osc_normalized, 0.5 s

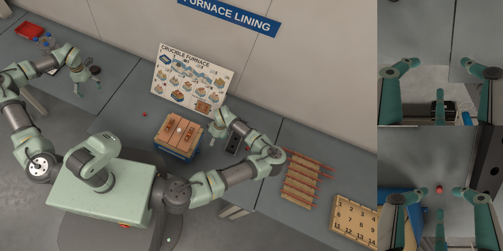R 432 -338 840, -1 0 -100, -69 -72 0, 56, tips 0 -36 147, 31 18 147, -31 18 147. L 525 356 941, 0 0 -100, 29 -96 0, 90, tips 0 54 147, 46 -27 147, -46 -27 147. Base. Camera -88 -235 1953, 45 4 -89, 19 -98 6

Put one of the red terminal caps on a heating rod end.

[-0.005, 0.007, -0.114, -0.004, -0.012, -0.014, 0.57, 0.000, 0.085, 0.001, -0.069, -0.045, 0.000, 0.072, -0.038, -0.002, 0.000, 0.000, 0.000, 0.000, 0.000, 0.000, -0.27, 0.000, 0.000, 0.000, 0.000, 0.000, 0.000, 0.000, 0.000, 0.000, 0.000, 0.000, 0.000]
